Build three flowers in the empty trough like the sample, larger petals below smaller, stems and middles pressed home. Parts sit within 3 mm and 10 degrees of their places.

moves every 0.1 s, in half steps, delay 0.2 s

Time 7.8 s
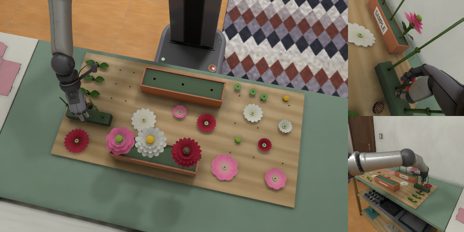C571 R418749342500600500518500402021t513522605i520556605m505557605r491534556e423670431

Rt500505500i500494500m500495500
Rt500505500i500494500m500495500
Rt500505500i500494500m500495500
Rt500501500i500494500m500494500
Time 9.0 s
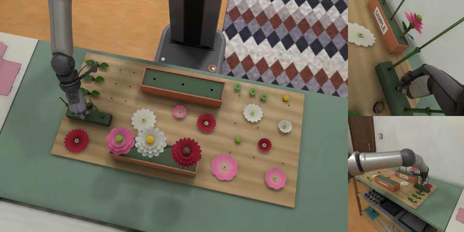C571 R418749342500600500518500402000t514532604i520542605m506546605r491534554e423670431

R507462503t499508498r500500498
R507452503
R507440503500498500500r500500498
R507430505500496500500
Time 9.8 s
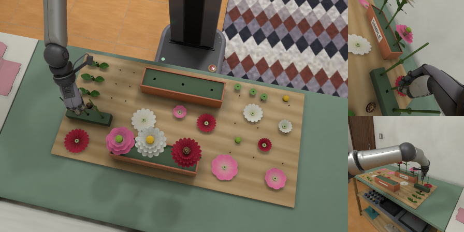C571 R418735342500600500520500402000t513533605i520542605m505547605r492534549e422662434

R537382519500474500500
R550388528500470500500
R572406538500468500500
R593432548500466500500t499508497r500501499
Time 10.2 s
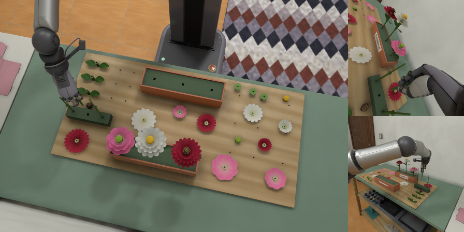C571 R421716343500600500531500405000t513533605i520542605m505547605r491535547e421655439

R607470557500464500500
R615504560500464500500t499509496
R615534560502464500500t499510496i499497499m500494497
R613550558500464500500
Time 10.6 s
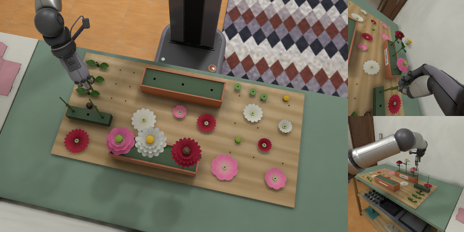C571 R434703350500600499549499413000t513533604i520542605m505547605r491536547e420649445

R609558557500466500500e489526494
R607562557500466500500
R605562557500470500500
R604560554500472500500
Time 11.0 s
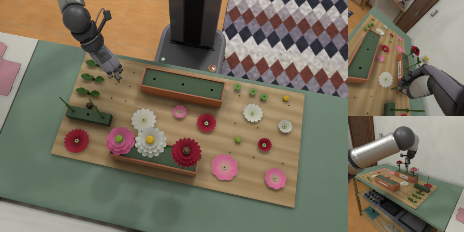C571 R453710360500600499567500425000t513533604i519542605m505547605r491536546e419648447

R591554548500478500500
R576548541500484500500
R555542533500490500500
R538536526500492500500
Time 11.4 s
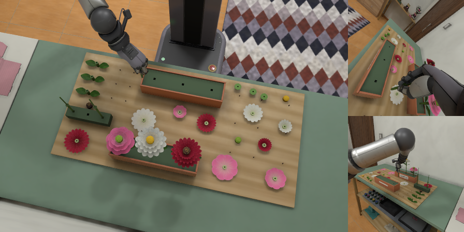C571 R470720369500600499578500438000t513533604i519542605m505547605r491536546e420649444

R522528514
R513520507
R506512501
R504506499
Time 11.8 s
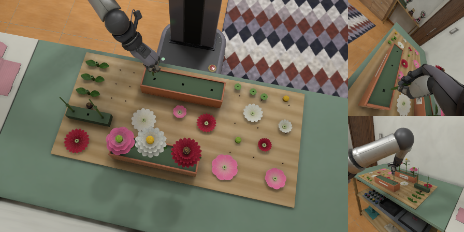C571 R477727373500600499582500442000t513533604i519542605m505547605r491536546e422649441

hold
R506502501
hold
Rt498510497
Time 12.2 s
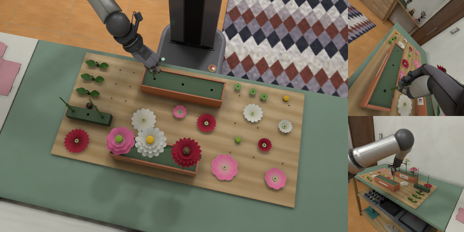C571 R477728373500600499582500442000t513533604i519542605m505547605r491536546e423649440

hold
hold
hold
hold
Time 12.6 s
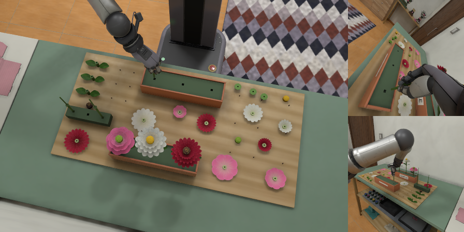C571 R477728373500600499582500442000t512533604i519542605m505547605r491536546e423649440

hold
R506500503
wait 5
R502512509
R502524513
R501532515
R502532511
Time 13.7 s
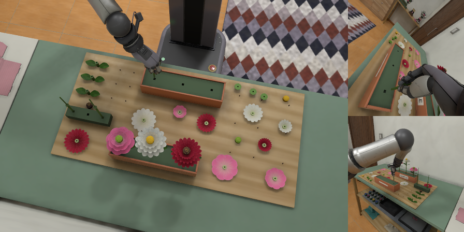C571 R477729373500600499582500442000t512533604i519542605m505547605r491536546e423649440

R505528505
R506524503
R506520503
R504518503
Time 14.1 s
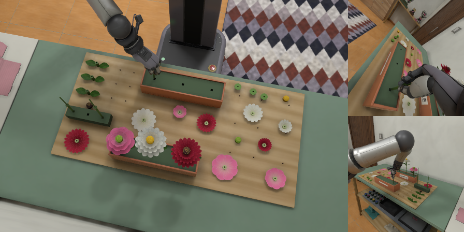C571 R477733374500600499582500442000t512533604i519542605m505547605r491536546e423651439

R504516503
R506512503
R506508503
hold
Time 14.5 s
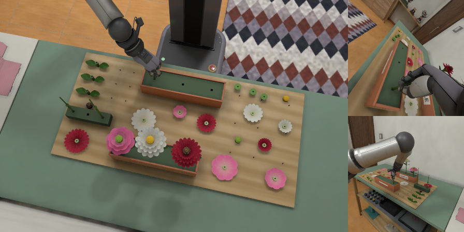C571 R477737374500600499582500442000t512533604i519542605m505547605r491536546e423652438

hold
hold
R506504501
R507510497t499510496i500498499m500493497
R507516497
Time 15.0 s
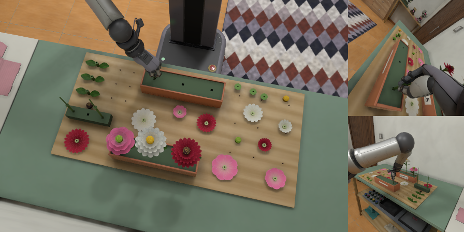C571 R477738374500600499582500442000t512533604i519542605m505547605r491536546e423652438

R507520497
R506522499
R506524499
R506524499i500499500
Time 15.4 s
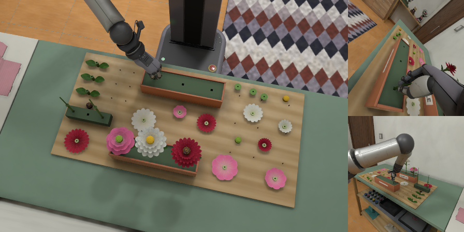C571 R477740374500600500582500442000t512533604i520541604m505547605r491536546e424653436

R506524501
R506524503
R506530503
R506530503t499512496m500497499
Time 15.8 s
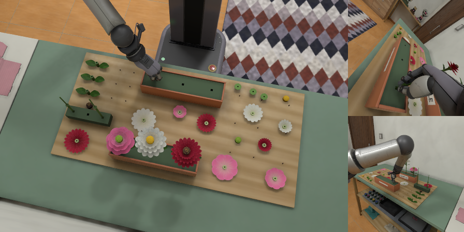C571 R477743373500600499582500442000t513532604i520541605m505545604r491536546e424655435

R504530503t501512496i499497499
hold
hold
hold
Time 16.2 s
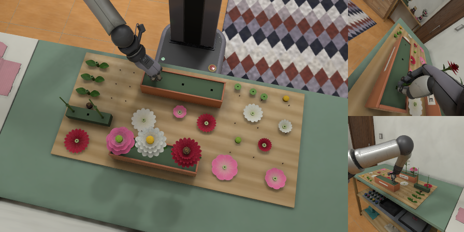C571 R477744373500600499581500442000t513532604i520541605m505544604r491536546e425656434

R505526505t500506498i499499499m500499499
R505522505t499500500i500501500m500501500
R505504505t500499500i500502500m500502500
R503482505t500498499i501503500m500503500
R503454505t500497499i500504500m500504500
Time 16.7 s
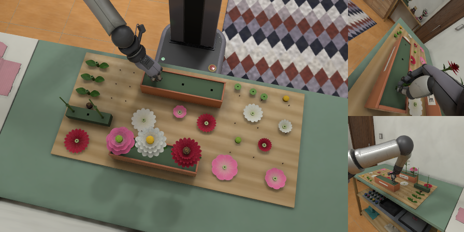C571 R478744373499600499581500442000t513530605i519541604m505543603r491536546e425656434

R503428505t500493500i502511501m500508501r500499502e475492536
R505410505t499487500i500517500m500514501r500498505
R505410507t499492500m500511501r500498506
R505414505i499507500r500499505
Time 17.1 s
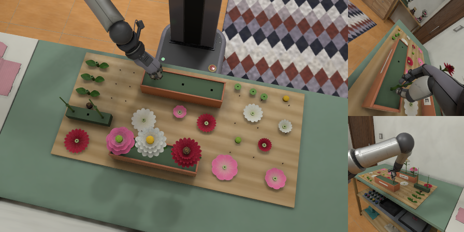C571 R477736373500600499582500442013t513524604i521550605m505551604r492535548e424653437

R506420503r500500504
R506442503t500501500
R506466503
R504486503r500500501
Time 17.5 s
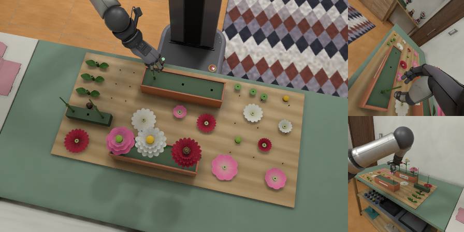C571 R477721373500600499582500442029t512518604i520560605m505560605r492534554e422647443

hold
hold
hold
hold
Re482536499
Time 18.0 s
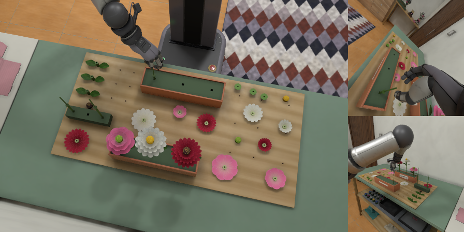C571 R477718373500600499582500442028t513519604i520560605m505560605r492534555e422646444

Re474552499
Re467564502
Re469566500
Re475558501
hold
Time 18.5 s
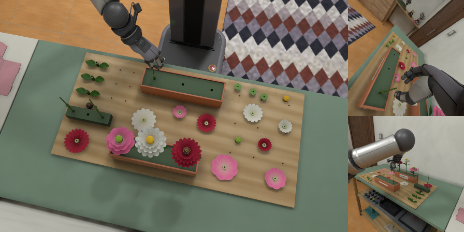C571 R477718373500600499582500442028t513519604i520560605m505560605r492534555e420651444

hold
hold
R504498503
R493488507500504500500
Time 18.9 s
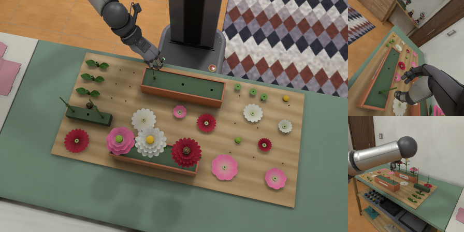C571 R477718373500600499582500442028t513519604i520560605m505560605r492534555e417656444

R475478514500510500500
R446482526500520500500
R420494538500528500500
R402508545500536500500
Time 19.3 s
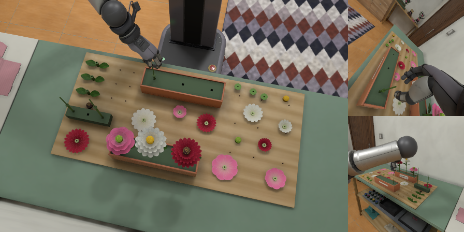C571 R476717374500600499580500441028t513519604i520560605m505560605r492534555e416656446

R393518547500542500500e457550600
R396522545502546500500
R398524544502548500500
R402526543502548500500
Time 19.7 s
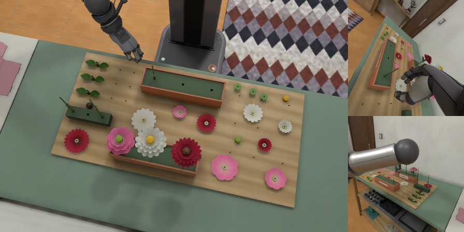C571 R460717380500600499567499426028t513519604i520560605m505560605r492534555e409659461

R406532543500548502500
R411542542500548502500
R413552539500548502500
R420572536502548500500
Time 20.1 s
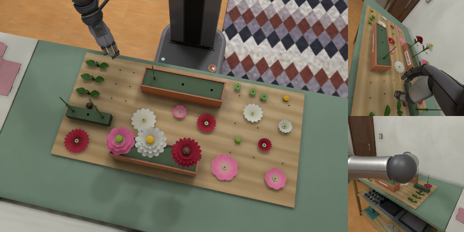C571 R442721387500600500544500410028t513519604i520560605m505560605r492534555e405669477

R429588531502548500500
R446604526502542500500
R464604520500536500500
R481590513500526500500
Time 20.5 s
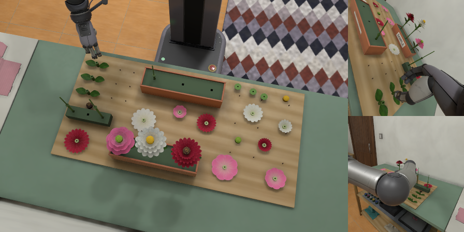C571 R427732393500600500516500401028t513519604i520560605m505560605r492534555e405680489

R492566509500516502500
R499540506
R503520505
R506508503
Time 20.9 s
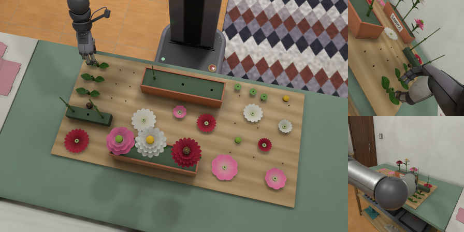C571 R421748395500600500498500400028t513519604i520560605m505560605r492534555e405681489

hold
hold
R506512503
R506526503
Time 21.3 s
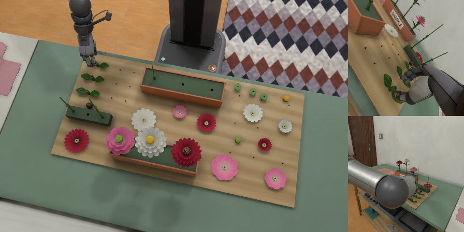C571 R421750395500600500497500400028t513519604i520560605m505560605r492534555e405681488

R506542503
R506550503
R506546503
R506534503
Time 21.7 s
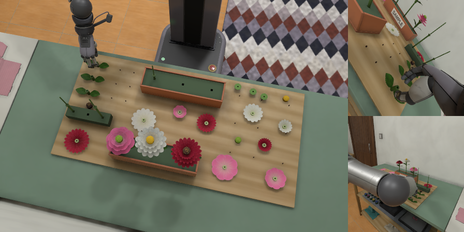C571 R421754395500600500497500400028t513519604i520560605m505560605r492534555e405680486

R506522503
hold
hold
R504502503
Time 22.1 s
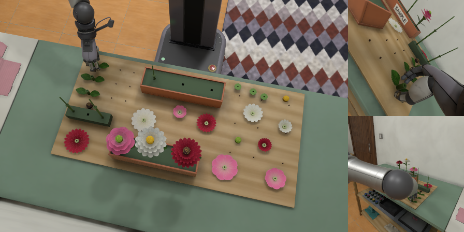C571 R421760395500600500497500400028t513519604i520560605m505560605r492534555e405678482

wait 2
Rt500505500i500496500m500496500
hold
Ri500496500m500496500
Rt500504500i500496500m500496500
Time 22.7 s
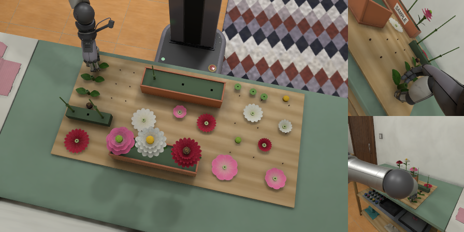C571 R421761395500600500497500400028t513519604i520560605m505560605r492534555e405678481

Rt500504500i500496500m500496500
Ri500495500m500496500
Rt500504500i500495500m500496500
Rt500504500i500495500m500496500
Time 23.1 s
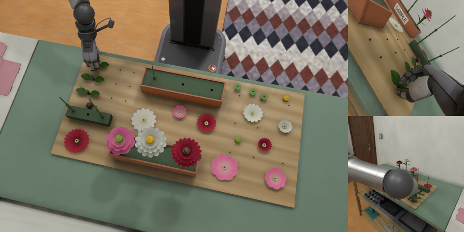C571 R421761395500600500497500400015t513526604i520554605m505553605r492534555e405678481

Rt500504500i500495500m500496500
Ri500495500m500495500
Rt500499500i500495500m501500500
Rt500503499i500498499m500499499
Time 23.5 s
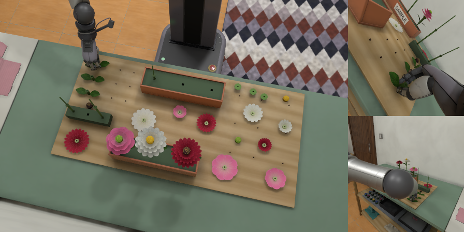C571 R421761395500600500497500400007t513529605i520548605m505549605r492534555e405678481

Rt501508498i499499499m500498499r500500499
Rt501509498m500497499r500500497
Rt501506498
Ri499498499r500500498
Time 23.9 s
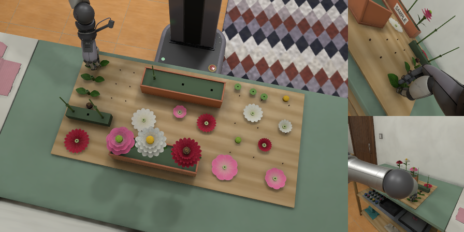C571 R421761395500600500497500400005t513529605i520545605m505549605r492534555e405678481

R504494503r500500498
R504484503
R506470503
R507460503500502500500
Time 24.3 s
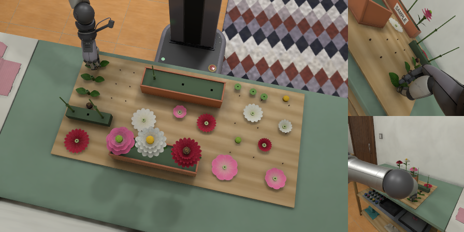C571 R421760395500600500497500400005t513530604i520546605m506549606r492534552e405678482

R512446500
R519436497500504500500
R530424491500504500500
R543418486500506500500
